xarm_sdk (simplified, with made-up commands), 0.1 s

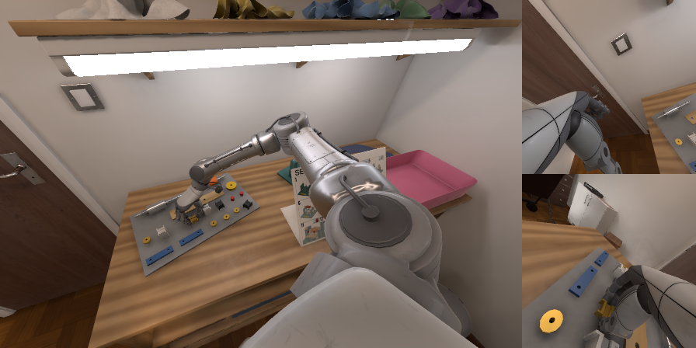R 628 -168 26, 0 3 -100, 11 99 3, 25, tips 15 30 135, 25 72 135, 7 71 135, -12 70 132. L 633 149 438, 0 0 -100, -100 0 0, 104, tips 9 10 133, 25 -112 135, 6 -113 135, -11 -113 131. Base. Head -44 41. Camera 117 -59 656, 54 -53 -66, -70 -72 0
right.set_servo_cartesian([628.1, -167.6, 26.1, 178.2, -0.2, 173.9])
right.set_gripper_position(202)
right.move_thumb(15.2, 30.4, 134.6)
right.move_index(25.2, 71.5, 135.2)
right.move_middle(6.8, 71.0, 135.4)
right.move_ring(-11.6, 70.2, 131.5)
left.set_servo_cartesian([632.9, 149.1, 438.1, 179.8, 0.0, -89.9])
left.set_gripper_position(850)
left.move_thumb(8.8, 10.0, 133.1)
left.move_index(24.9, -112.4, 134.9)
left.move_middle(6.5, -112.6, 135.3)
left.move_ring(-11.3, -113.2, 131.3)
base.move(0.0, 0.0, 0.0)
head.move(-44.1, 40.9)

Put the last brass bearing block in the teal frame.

right.set_servo_cartesian([628.5, -167.2, 26.0, 178.2, -0.2, 173.9])
right.set_gripper_position(69)
right.move_thumb(15.6, 35.6, 132.6)
right.move_index(25.1, 64.5, 135.0)
right.move_middle(6.3, 67.6, 134.4)
right.move_ring(-11.6, 66.4, 131.4)
left.set_servo_cartesian([632.9, 149.3, 438.0, 179.8, 0.1, -89.9])
base.move(-0.1, -0.1, 0.0)
